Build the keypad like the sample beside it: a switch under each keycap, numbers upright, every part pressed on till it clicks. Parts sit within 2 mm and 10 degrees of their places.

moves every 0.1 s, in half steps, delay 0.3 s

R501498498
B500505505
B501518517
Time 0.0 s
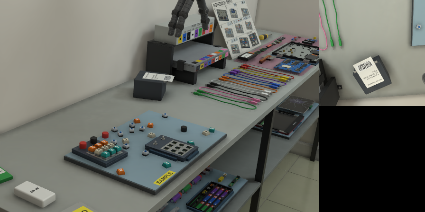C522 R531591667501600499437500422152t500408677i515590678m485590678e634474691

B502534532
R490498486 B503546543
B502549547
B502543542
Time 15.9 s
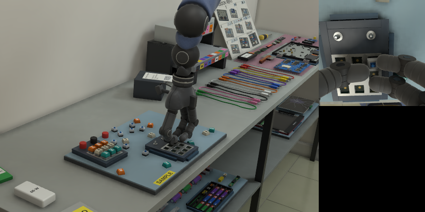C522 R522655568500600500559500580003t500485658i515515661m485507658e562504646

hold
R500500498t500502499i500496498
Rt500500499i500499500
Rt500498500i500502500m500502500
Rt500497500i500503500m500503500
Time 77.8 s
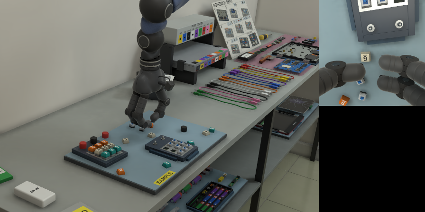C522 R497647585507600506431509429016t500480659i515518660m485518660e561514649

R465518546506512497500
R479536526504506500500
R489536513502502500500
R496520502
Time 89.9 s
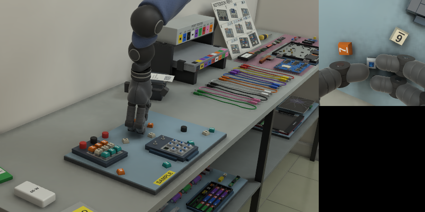C522 R493657594504599515477516404003t500485659i515514661m485508659e557509641

R535480434500518500500
R544494417500522498500
R547496409500524500500e479512470
R551500406500524500500e476514464
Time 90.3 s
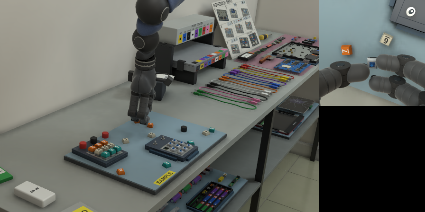C522 R498647587504599515469515406003t500485659i515514661m485507658e558503640

R547502413500524500500e479518470
R542506423500520498500e479526472
R530514445500514498500e482526480
R519526466498510498500e484530484
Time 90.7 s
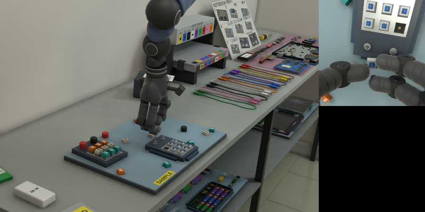C522 R508647568506599514453516413003t500485659i515514661m485507658e554506633

R508528483e489526491
R503514492e496518500
hold
hold
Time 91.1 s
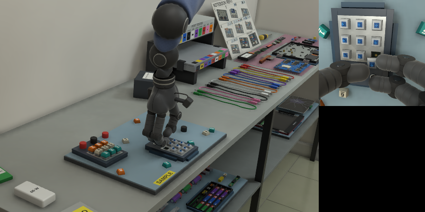C522 R512652560509599513447516417003t500485659i515514661m485507658e551510630

hold
R500500500498500502500
R500504500496500504500
R502506500494502505500
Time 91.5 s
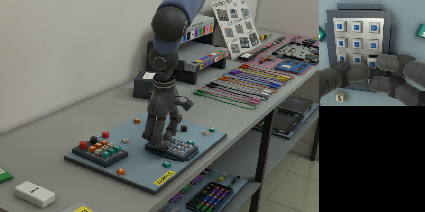C522 R512652560508599513447516417003t500485659i515514661m485507658e551511630

R502506498
R502506498
R500506496
R500504496
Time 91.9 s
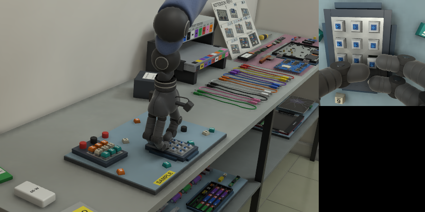C522 R512654560506599510446512417003t500485659i515514661m485507658e552512633

hold
hold
Rt500503499i500494497
Rt500501500i500498499
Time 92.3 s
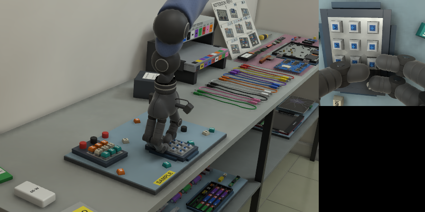C522 R512655560506599510446512417003t500485659i515514661m485507658e552513633

Rt500499500i500501500m500501500
Rt500498500i500503500m500502500
Rt500496500i500504500m500504500
Rt500497500m500507501
R502498498i500501499m500507501
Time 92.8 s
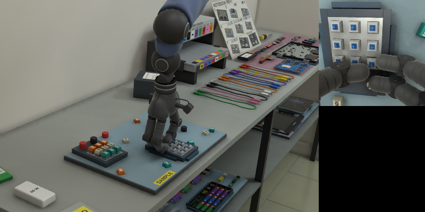C522 R512655560506599510446512417003t500485659i515514661m485507658e552513633

Rm500506501
Ri500499499m500503501
hold
hold
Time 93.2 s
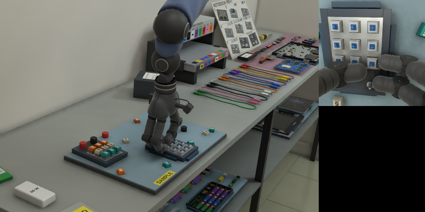C522 R512655560506599510446512417011t500482659i515517661m485514659e552513633

hold
R500496498
R500486496
R499478492498500500500
R498482478489500507500
R495494468481500512500
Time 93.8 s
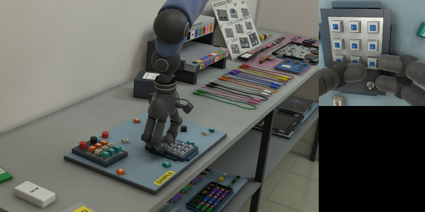C522 R512654560506599510446512417012t500482659i515517660m485516660e552513633

R498508478485500510500
R501518492
R506528501e498518504
R507528505e498520504
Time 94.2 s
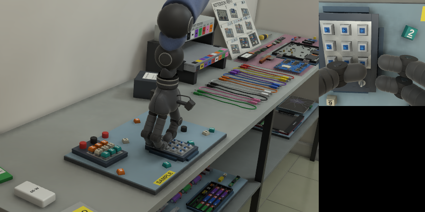C522 R511653556500600501445501416012t500482659i515517660m485516660e555515640

R504526504e498520504
Rt500496506e501518508
hold
Rt500493509
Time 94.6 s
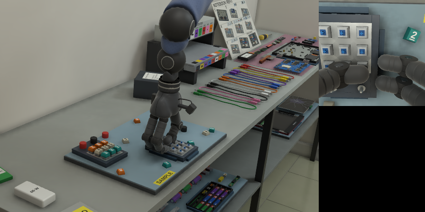C522 R512656557500600501445501416008t500486652i515517660m485516660e555516640

R502512498t500488511i500503500m500504501
R502484500500498502500t500486512
R505454510500492502500t500484512i500503500m500504500
R516454535498476500500t500487508
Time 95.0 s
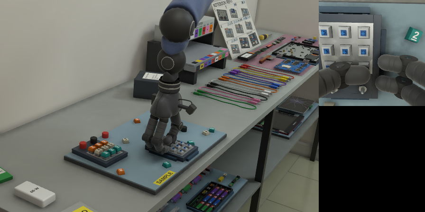C522 R512655557500600501445501416008t500486653i515517660m485516660e555516640

R527468562498458500500t500499499e544462554
R535486589500444500500t500506495e553464563
R537490603502434500500t500507494e562464570
R539496608502428498500e566472572
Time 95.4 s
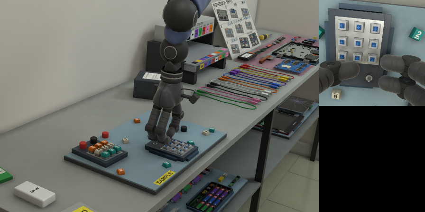C522 R515648564500600500460500408027t500471665i515520660m485520660e561509647

R537500607502428498500e565476568
R536506595502436500500e558482556
R528512576502448500500t500501500e547490547
R519526548502466500500e523510528
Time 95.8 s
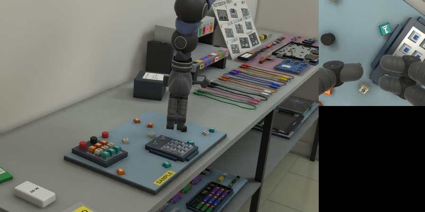C522 R522648586500600500508500400020t500477659i515520660m485520660e574502661

R509538525502482500500e503524514
R505530508
hold
R502496498500500500500
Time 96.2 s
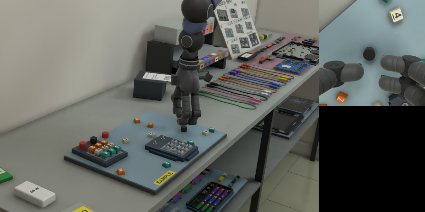C522 R527653598499600500535500406020t500478659i515520660m485520660e580502668

R502496498
hold
R500500498
R498506496
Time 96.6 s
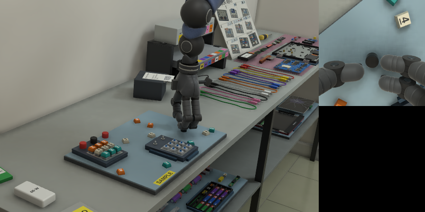C522 R527655599499600500536500407019t500478659i515520660m485520660e581503668

R498512496
R500512496
R502508498
R502504498
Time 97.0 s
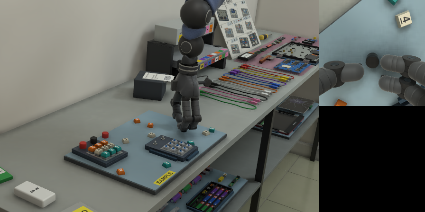C522 R526656598500600500535500407019t500478659i515520660m485520660e580504668

hold
hold
hold
Rt500505500i500495500m500495500
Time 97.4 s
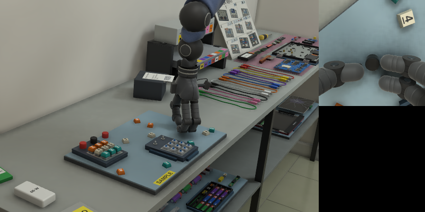C522 R526658598499600500535500407019t500478659i515520660m485520660e579506668

hold
Ri500495500m500495500
Rt500504500i500495500m500495500
Rt500499499i500500499m500495500
Ri500500499m500495500
Rm500495500
